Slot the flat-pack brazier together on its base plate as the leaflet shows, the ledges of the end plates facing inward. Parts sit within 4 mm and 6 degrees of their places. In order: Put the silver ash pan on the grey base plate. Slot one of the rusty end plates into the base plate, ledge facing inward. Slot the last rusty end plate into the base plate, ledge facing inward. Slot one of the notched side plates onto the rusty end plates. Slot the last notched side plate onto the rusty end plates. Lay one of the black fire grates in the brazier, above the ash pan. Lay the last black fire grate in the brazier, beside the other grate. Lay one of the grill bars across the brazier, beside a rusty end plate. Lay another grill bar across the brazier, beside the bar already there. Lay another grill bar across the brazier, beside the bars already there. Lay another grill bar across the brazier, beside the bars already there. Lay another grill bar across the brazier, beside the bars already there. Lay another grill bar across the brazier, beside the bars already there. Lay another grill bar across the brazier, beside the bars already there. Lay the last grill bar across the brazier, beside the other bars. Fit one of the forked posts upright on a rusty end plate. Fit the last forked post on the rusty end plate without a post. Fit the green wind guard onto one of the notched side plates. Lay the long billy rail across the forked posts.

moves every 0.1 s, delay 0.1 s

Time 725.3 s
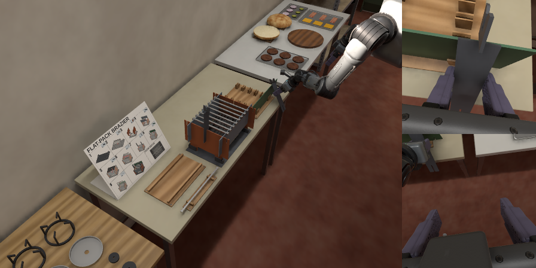C544 R689775695466592520549500587094e781752639 L619830692448579533557502582043e653750593

L494454496e486500484
L485457487e484499478
L475464478e481498472
L469467473e476495468
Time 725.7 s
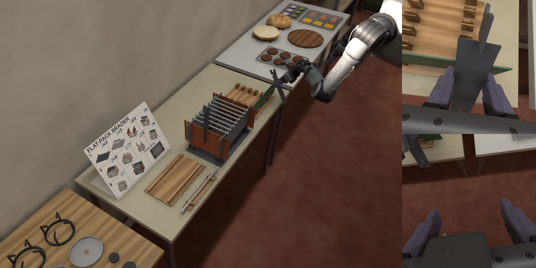C544 R689775695466592520549500587094e781752639 L615811689448579534557502582043e646750585

L468469473e475493468
L467470473e484494468
L467471473e494497470
L468472472500500501500e500498472
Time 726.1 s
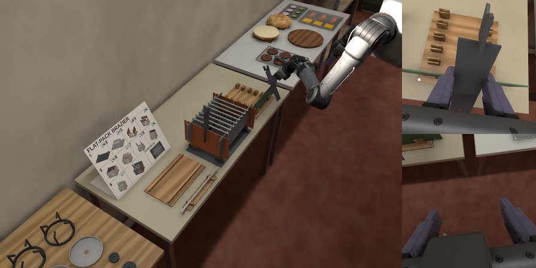C544 R689775695466592519549500587094e781752639 L601797677448579533557502582043e637748570

L467472472501500502500
L466471472504500505500
L464471472506499509500
L464471473507499511500e496491468
